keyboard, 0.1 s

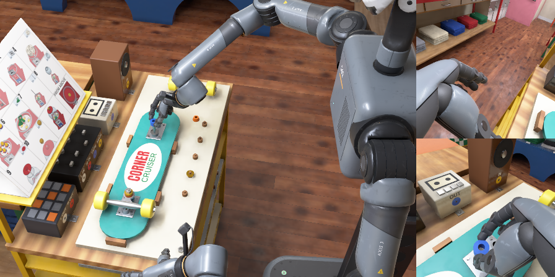R -166 1200 1237, -44 86 -25, -31 11 94, 9, tips 16 29 123, 25 64 125, 6 45 64, -14 43 57. L -142 1147 657, -35 69 63, 80 -14 59, 96, tips 17 13 122, 29 -106 123, 6 -107 125, -18 -107 121. Camera 1313, 1 72 69, 100 -1 0

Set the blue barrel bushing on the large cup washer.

R> f1 x9 index 0 -1 -1
